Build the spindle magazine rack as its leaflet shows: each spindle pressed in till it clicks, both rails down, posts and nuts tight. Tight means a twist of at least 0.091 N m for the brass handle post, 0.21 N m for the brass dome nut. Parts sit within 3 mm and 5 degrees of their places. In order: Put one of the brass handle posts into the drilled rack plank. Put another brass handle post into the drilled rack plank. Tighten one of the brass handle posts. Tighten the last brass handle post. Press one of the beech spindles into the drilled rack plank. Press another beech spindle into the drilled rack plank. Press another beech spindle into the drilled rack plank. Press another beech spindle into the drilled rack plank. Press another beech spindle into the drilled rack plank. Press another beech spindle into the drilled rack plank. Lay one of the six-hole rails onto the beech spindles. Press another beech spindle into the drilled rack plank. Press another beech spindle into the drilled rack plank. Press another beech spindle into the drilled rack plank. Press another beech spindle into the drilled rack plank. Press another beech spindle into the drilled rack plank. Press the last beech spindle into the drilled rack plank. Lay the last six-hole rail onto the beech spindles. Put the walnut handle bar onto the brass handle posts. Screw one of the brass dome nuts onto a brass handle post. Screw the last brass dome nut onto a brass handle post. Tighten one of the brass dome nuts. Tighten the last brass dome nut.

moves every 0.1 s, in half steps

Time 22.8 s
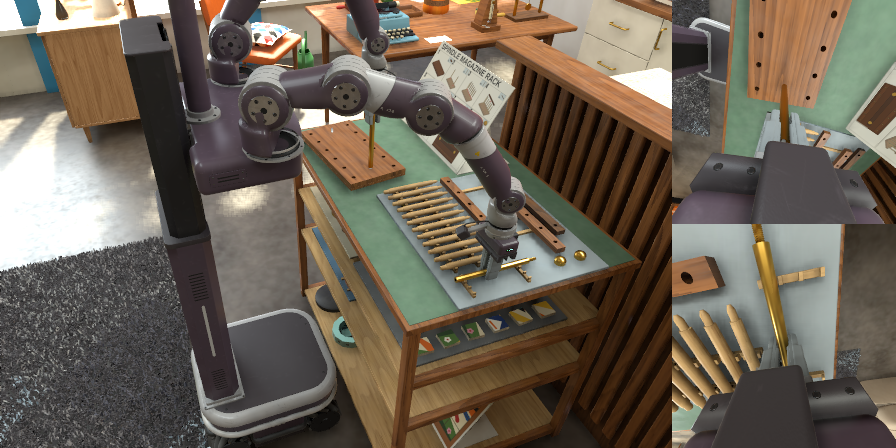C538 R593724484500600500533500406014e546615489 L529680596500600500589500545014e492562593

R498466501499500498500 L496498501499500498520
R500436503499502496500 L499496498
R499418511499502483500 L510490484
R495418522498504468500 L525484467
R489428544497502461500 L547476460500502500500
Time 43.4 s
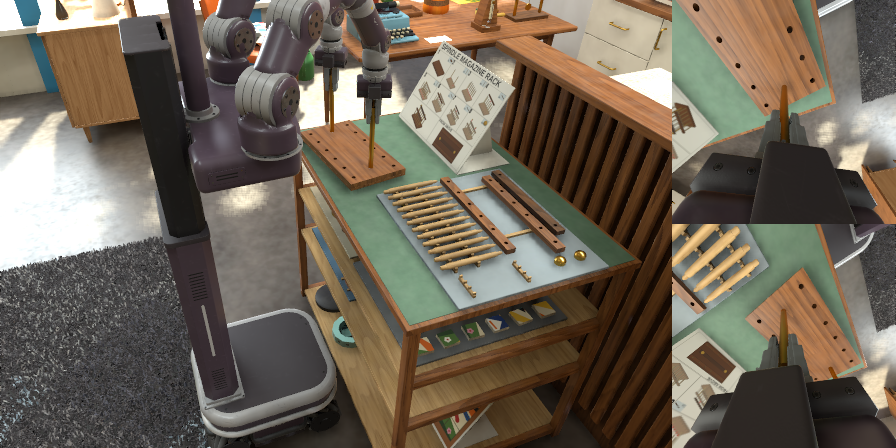C538 R529680598500600500401500512014e502575554 L500681655500600500405500533014e474564628

R499498496500566500500 L499496498501566502500
R499498496500516500500 L499496498501516502500
R497498497500454500500 L497498497500456500500
R496498498501410502500 L497498497502410499500
R499498498501388502500 L497498497502388499500
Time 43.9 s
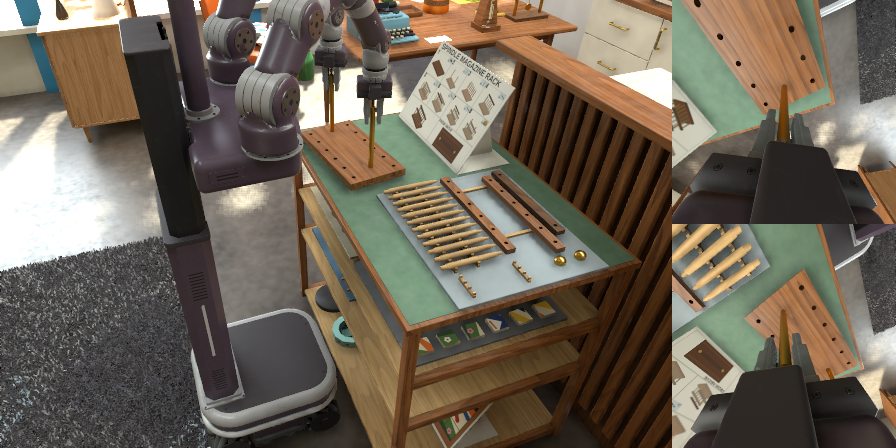C538 R529680598500600500401500489024e502575554 L500681655500600501401500510024e474564628

R500498497500386500500 L497498497500384500500
R500498497500386500500 L499498498500384500500
R497498497501384502500 L499498498500384500500
R497498497501386502500 L499498496500388500500
R499498498500386500500 L499498496500386500500
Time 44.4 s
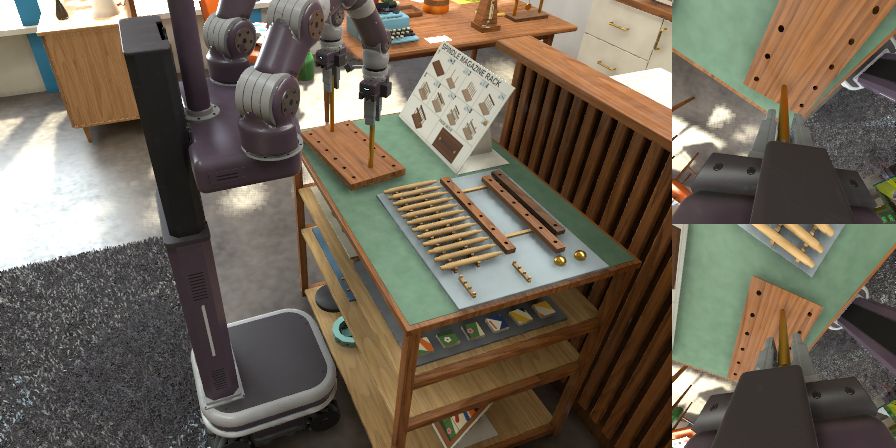C538 R529680598500600500459500409024e502575554 L500681655500600500441500419024e474564628

R499498498500386500500e500506503 L499498498502386499500e505496506
R499498498501386502500 L499498498502386499500
R499498496501386502500 L497498497499388498500
R499498496500386500500 L499498496499386498500
R499498498500386500500 L500496497500384500500
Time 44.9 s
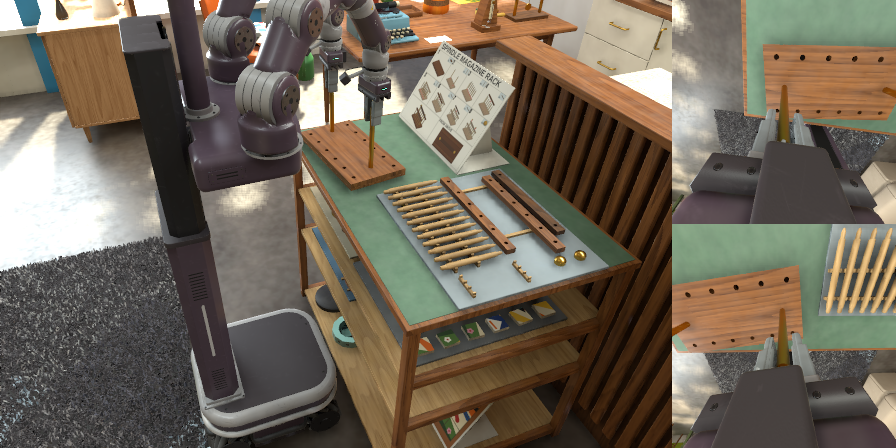C538 R529680598500600499558499418024e502575554 L500681655500600500540500408024e475563628

R499498498501386502500 L499496498500386500500
R499498498501386502500 L499498498500386500500
R499498496500386500500 L497498497502386499500
R497498497500386500500 L499498496502386499500
R497498497501386502500 L499498496500386497500
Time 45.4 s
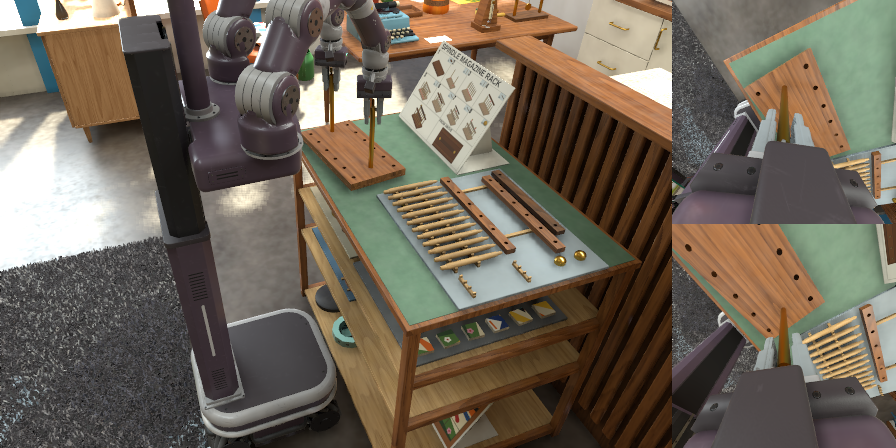C538 R529680598500600500600500509024e502575554 L500681655500600500599500488024e475563628

R499498498501384502500 L499498498499386498500
R500498497502386499500 L499498498500388500500
R500498497502386499500 L499498498500386500500
R497498497500386500500 L499498496502384499500
R497498497501386502500 L497496497502386499500
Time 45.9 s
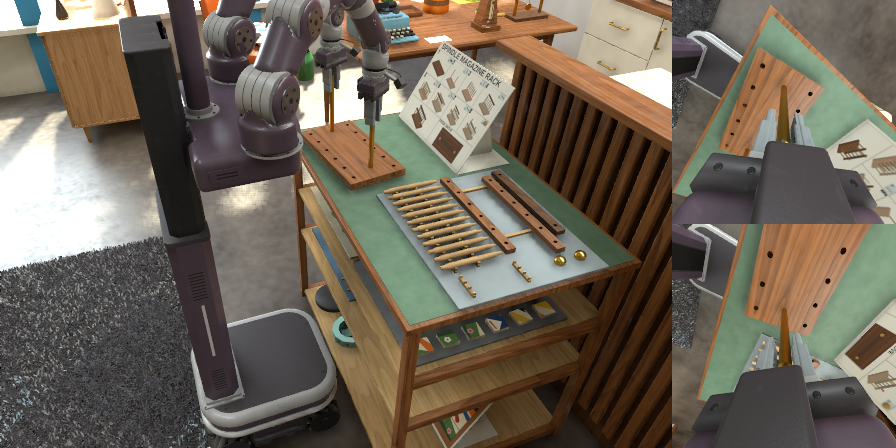C538 R529680598500600500544500590024e502575554 L500681655500600500562500579024e475563628

R499498498501386502500 L497498497500386500500
R500498497501384502500 L499498498499384498500
R499498498502386499500 L500498497502384499500
R499498498502386499500 L499498498502386499500
R497498497500394500500 L497498497500396500500
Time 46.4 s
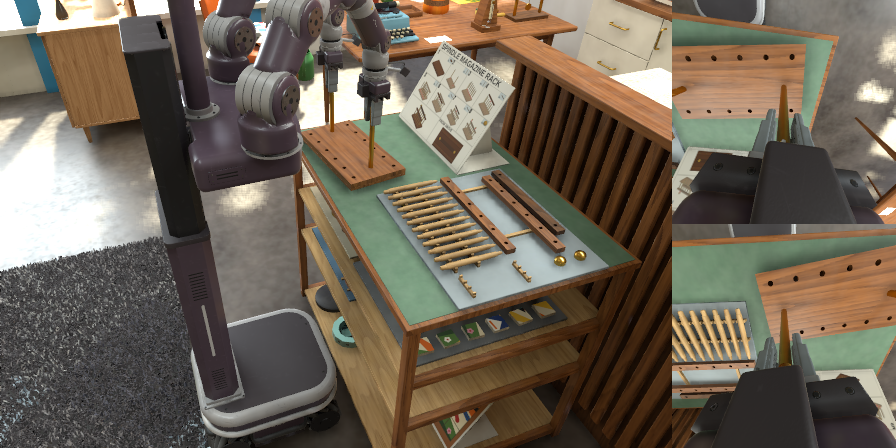C538 R529680598500600500445500583024e502575554 L500681655500600500464500593024e475563628

R499498496501430502500 L497498497500430500500
R500498497501474502500
L500498497
hold
R497498497500508500476 L499496498500508500476
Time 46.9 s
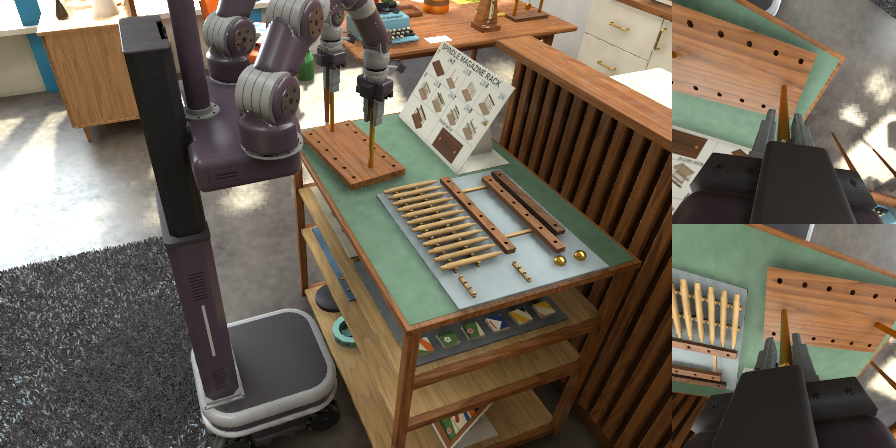C538 R529680598499600500429499571019e502575554 L500681655500600500446500584023e475564628

R497498497500546500500 L497496497500546500500
R499498496499590498500 L499496498502588499500
R499498496499612498500 L499496498502612499500
R499498496499616498500 L499496498500616500500
R499498496499614498500 L499496498500614500500
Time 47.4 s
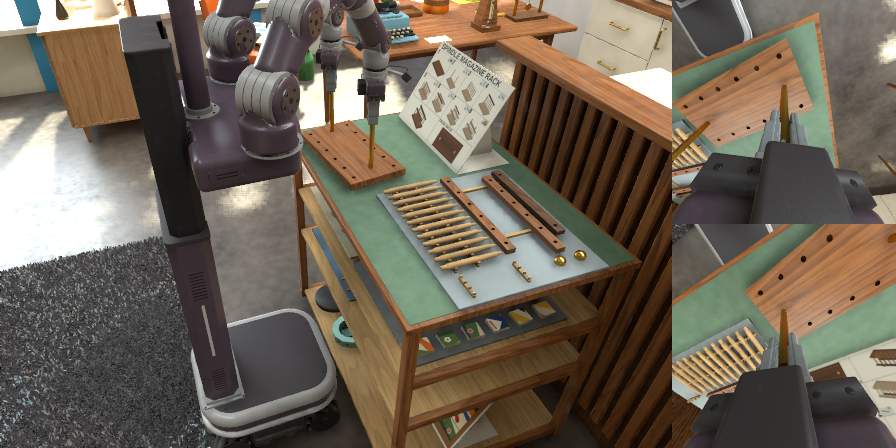C538 R529680598500600501505499600014e502575554 L500681655500600500526500597014e474564628

R499498496499614498500 L499496498502614499500
R499498496499614498500 L499496498502614499500
R499498496499614498500 L500496500500614500500
R499498496497616500500 L500496500500616500500
R499498496497616500500 L500496500502616499500
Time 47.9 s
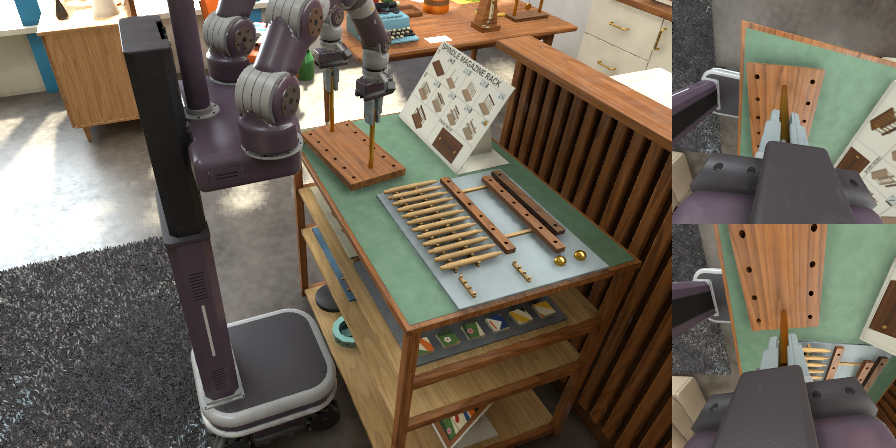C538 R529680598500600501589499546014e502575553 L500681655500600500596500526014e474564628

R499498496497614500500 L500496500500614500500
R499498496497614500500 L500496500500614500500
R499498496496614501500 L500496500500614500500
R499498496496616501500 L500496500500616500500
R499498496496616501500 L500496500500616500500
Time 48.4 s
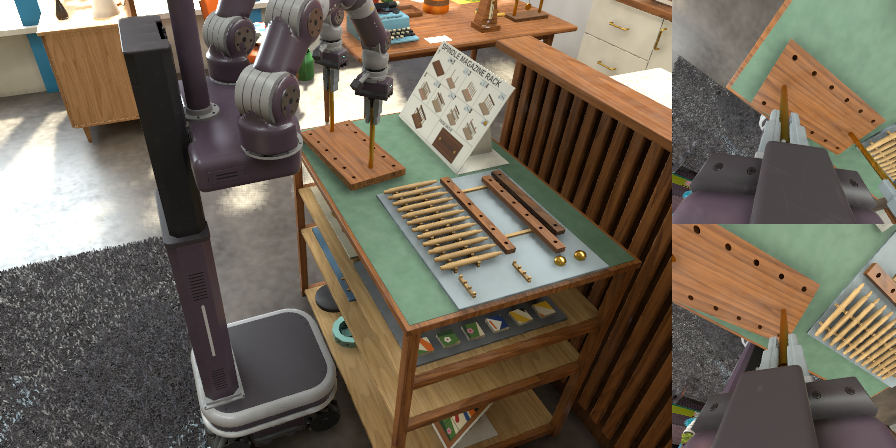C538 R529680598500600501585500447014e502575554 L500681655500600500572500430014e474564628

R498498494497614500500 L500496500500614500500
R498498494497614500500 L500498500500614500500
R499498496498614501500 L500498500500614500500
R499498496498614501500 L500496500501614502500
R499498496498616501500 L502496499501616502500
